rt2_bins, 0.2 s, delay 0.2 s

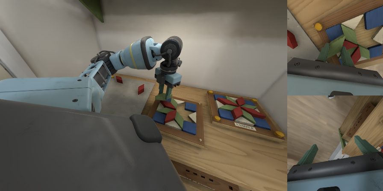R 412 -132 1061, 0 0 -100, 0 100 0, 110. L 414 393 905, 0 0 -100, 19 -98 0, 35. Base. Head 68 39. Camera 181 80 1201, 29 72 -63, 93 -37 0

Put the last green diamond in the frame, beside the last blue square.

0 128 128 128 128 128 128 0 144 105 127 128 127 115 197 128 128 128 128 128
